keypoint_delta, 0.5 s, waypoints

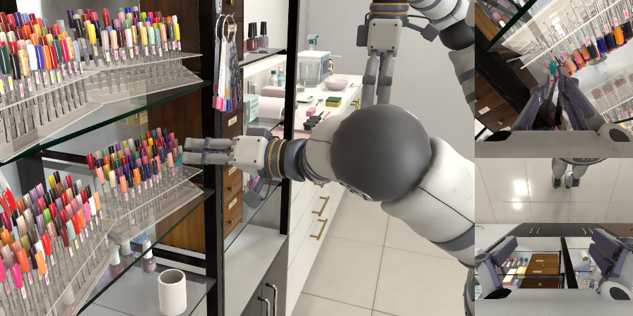R 258 178 785, 0 100 0, -38 0 -93, 120. L -72 260 737, -88 11 46, -44 -54 -72, 16. Camera 1368, 0 34 94, 100 0 0

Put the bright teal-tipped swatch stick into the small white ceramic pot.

R500500500 L485502509501497500500498499
